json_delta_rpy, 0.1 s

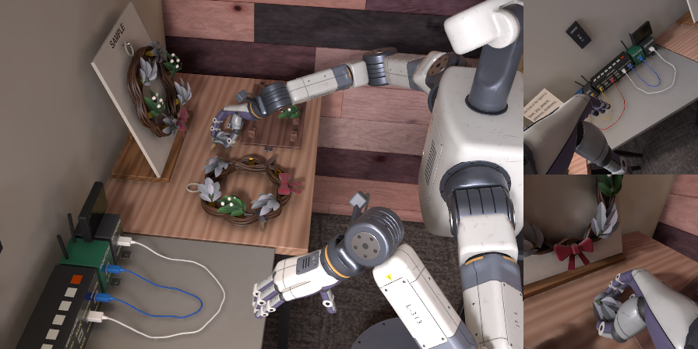R 642 -352 22, 40 34 -85, 64 -76 0, 47, tips 15 15 124, 23 77 125, 6 77 125, -10 40 61, -20 39 55. L 381 402 283, 0 0 -100, -100 0 0, 96, tips 15 12 123, 21 -106 124, 4 -106 125, -13 -107 122, -28 -104 102. Base. Camera 371 1054 1141, 8 -75 -66, -99 -12 1

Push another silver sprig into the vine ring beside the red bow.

{"right": {"position": {"x": -4.2, "y": 3.1, "z": 10.1}, "rotation": {"roll": -2.1, "pitch": -0.4, "yaw": 3.2}, "grip": 0.32}}
